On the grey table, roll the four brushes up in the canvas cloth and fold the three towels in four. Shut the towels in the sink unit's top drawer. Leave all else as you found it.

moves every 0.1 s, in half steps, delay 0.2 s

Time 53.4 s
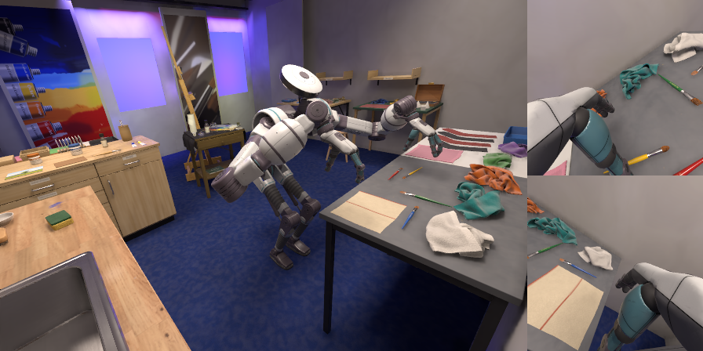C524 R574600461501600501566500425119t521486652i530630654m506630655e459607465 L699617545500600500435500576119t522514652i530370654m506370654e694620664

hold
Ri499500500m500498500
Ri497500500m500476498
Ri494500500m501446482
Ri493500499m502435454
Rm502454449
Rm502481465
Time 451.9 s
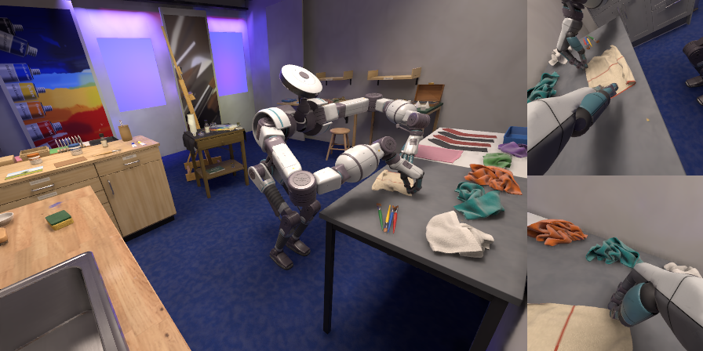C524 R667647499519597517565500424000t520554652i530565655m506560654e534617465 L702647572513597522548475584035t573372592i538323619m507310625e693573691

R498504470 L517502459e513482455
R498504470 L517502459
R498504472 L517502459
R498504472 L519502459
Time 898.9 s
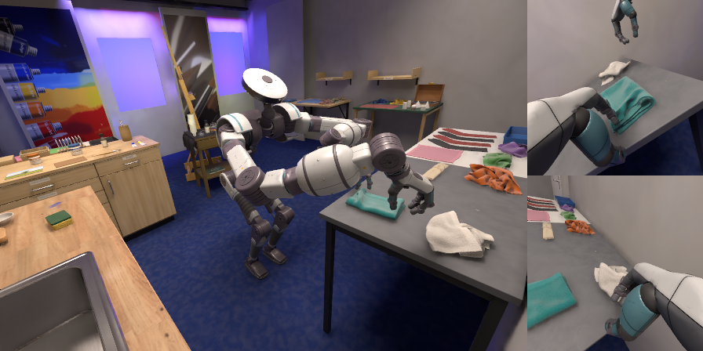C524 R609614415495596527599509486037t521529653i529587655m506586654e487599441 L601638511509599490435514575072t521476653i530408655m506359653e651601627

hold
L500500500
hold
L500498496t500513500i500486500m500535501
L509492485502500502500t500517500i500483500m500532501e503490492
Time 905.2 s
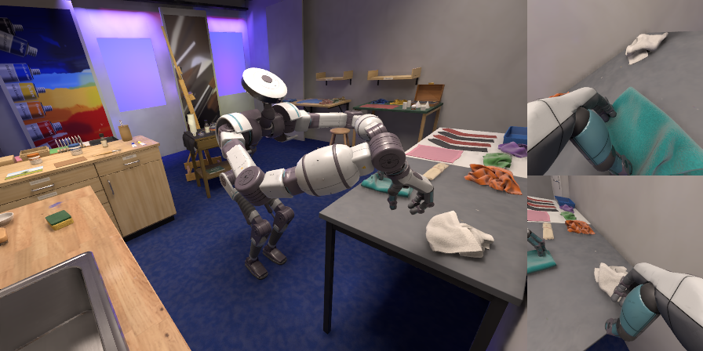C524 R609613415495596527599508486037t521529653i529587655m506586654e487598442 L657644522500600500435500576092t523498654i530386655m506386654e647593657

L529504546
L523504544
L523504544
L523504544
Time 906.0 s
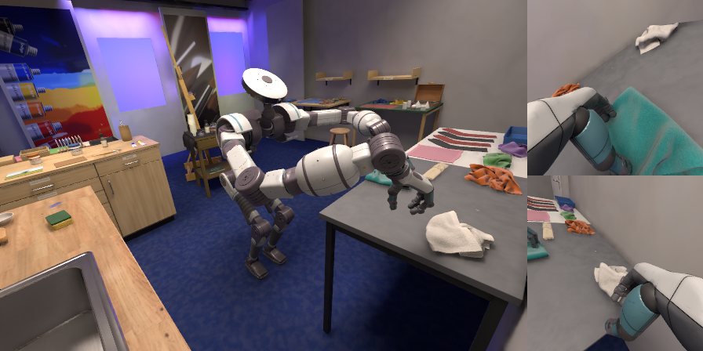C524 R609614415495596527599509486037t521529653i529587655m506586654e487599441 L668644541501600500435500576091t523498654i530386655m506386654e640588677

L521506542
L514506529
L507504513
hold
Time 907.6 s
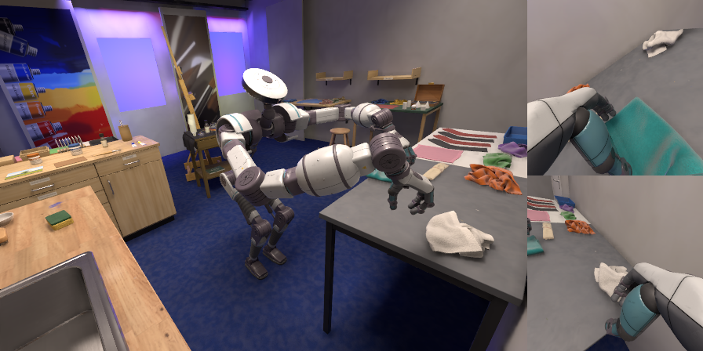C524 R609614415495596527599509486037t521529653i529587655m506586654e487599441 L672631548500600500435500576099t521502653i530382655m506382654e637585683

L522482447491500511500t500489500i500510500m500510500
L527474432487500515500t500489500i500510500m500511500
L528476422485500517500t500489500i500510500m500511500
L528478414485500517500t500489500i500510500m500511500
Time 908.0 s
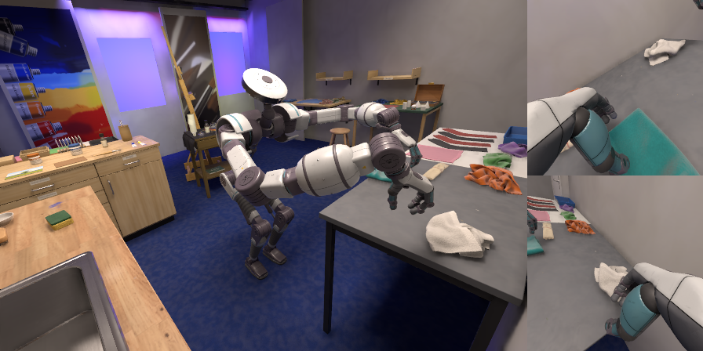C524 R609614415495596527599509486037t521529653i529587655m506586654e487599441 L676627537491599493435500576073t522488653i530394655m506394655e642586674

L526482412485500517500t500490500i500511500m500511500
L526488412483500517500t500491500i500511500m500511500
L524492412483498517500t500492500i500511500m500510500e519514431
L523496409483498519500t500493500i500506500m500505500e517514429
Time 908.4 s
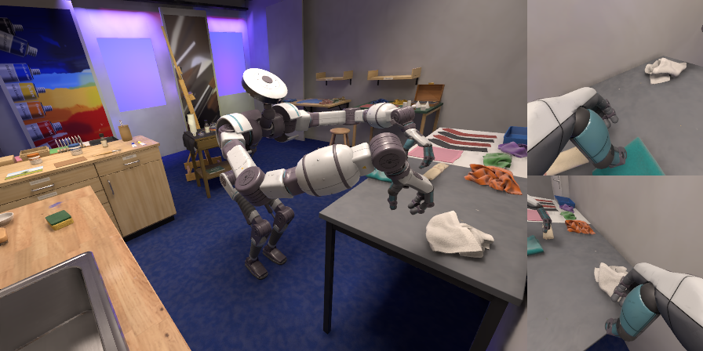C524 R609614415495596527599509486037t521529653i529587655m506586654e487599441 L680623521480597484435499576049t522476653i530406655m506407655e646588662

L521500409483500519500t500498500i500504500m500503500e515516425
L519506409483500517500t500498500
L517506407483498517500t500498499i500504499m500502499
L513510409483498517500t500501500i500501500m500501500
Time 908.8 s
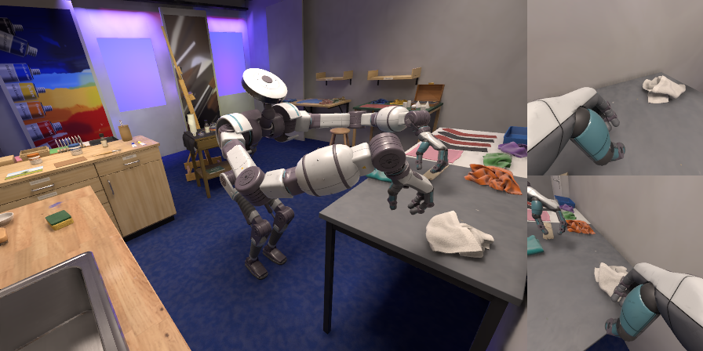C524 R609614415495596527599509486037t521529653i529587655m506586654e487599441 L684622502467590473435499576035t522470653i530415655m506415655e650592646

L513510409483498517500t500499500i500501500
L511512409483500517500t500494499i500504499m500502499
L509516406483500517500t500500501i500499500m499500500e496528417
L507520408483498517500t500501500m500499500e492530419
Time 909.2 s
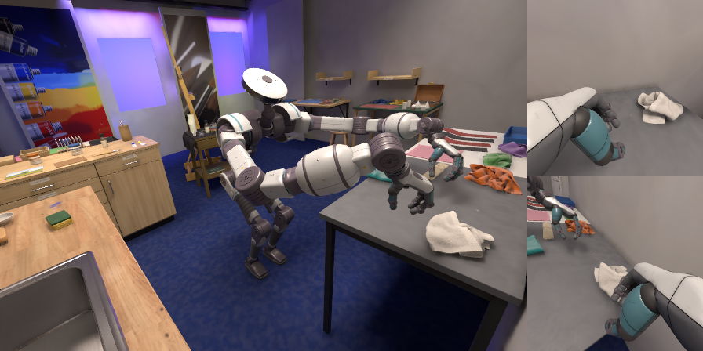C524 R609614415495596527599509486037t521529653i529587655m506586654e487599441 L687624482456582463435499576032t522469653i530417655m506416654e651598629

L505522410485498517500t500502501e488528417
L502522420485498515500t500501500
L501520432487498511500
L501516452491498507500
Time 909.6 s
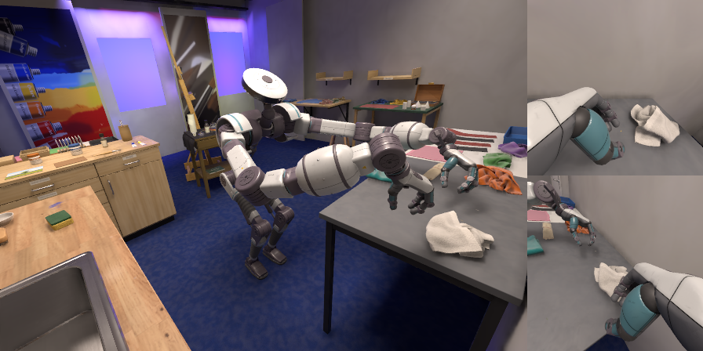C524 R609614415495596527599509486037t521529653i529587655m506586654e487599441 L687627463445570455436499576032t521468653i530416655m506415654e650604611

L500510468494498506500
L499506486
hold
hold
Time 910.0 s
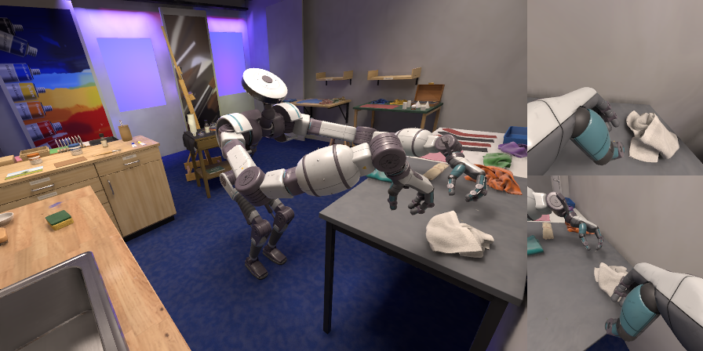C524 R609614415495596527599509486037t521529653i529587655m506586654e487599441 L687630453442564450435500576033t521469653i530416655m506415654e647608600

L500500500500500500500
hold
L498502496500502500500t500498500i500502500m500501500
L491508479500514500500t500499500i500501500
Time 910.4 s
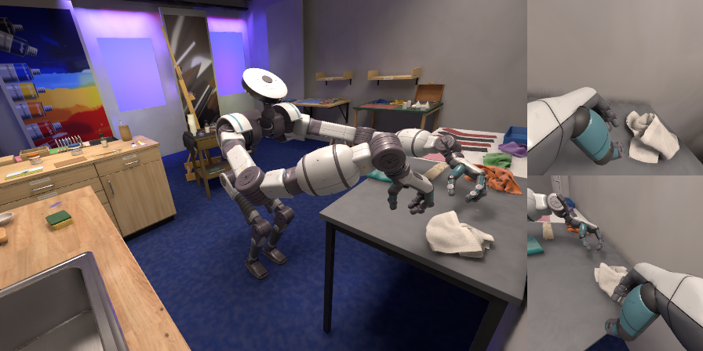C524 R609614415495596527599509486037t521529653i529587655m506586654e487599441 L687630453442564450435500576033t521469653i530416655m506415654e647609599

L483516461500524500500t500493499i500504499m500502500
L478520450500530500500t500499500i500501500m500501500
L478522450500532500500
L481516457500528498500t501491498i500506499m500503499
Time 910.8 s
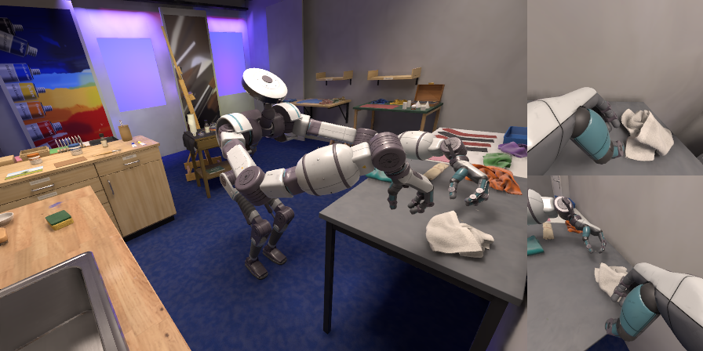C524 R609613415495596527599509486037t521529653i529587655m506586654e487599441 L685632448436564457444500583027t521465653i530418654m506417654e644609591

L485512465500522498500t500500501i500501500m500501500
L486510469500518498500t500499500i500501500
L482514477502514500500t499504501i500497501m500500501
L479516484i500499500m500501500
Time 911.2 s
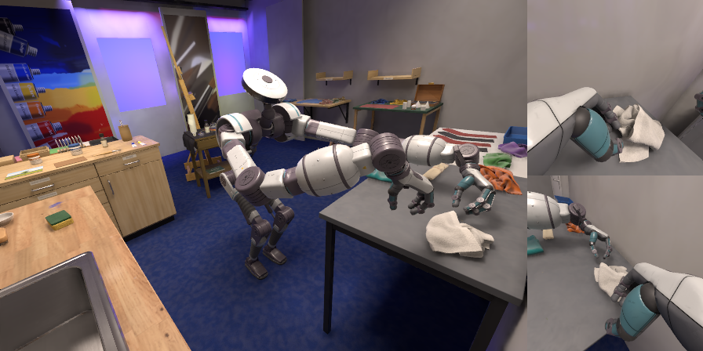C524 R609614415495596527599509486037t521529653i529587655m506586654e487599441 L681636440429564469461501592022t522462653i530421654m506418654e636604568

L482518493m500501500
L484518497
L482516495
L480516493
